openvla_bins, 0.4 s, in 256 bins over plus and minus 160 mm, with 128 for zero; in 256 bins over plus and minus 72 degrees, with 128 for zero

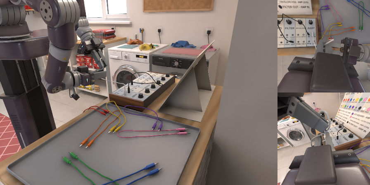R -169 -87 833, 69 -23 69, 72 28 -63, 15. L -163 -126 819, 49 87 -8, -68 32 -66, 10. Base. Camera 1286, -3 -91 -42

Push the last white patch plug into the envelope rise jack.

124 135 96 105 143 139 41 151 117 145 128 126 128 0 128 128 128
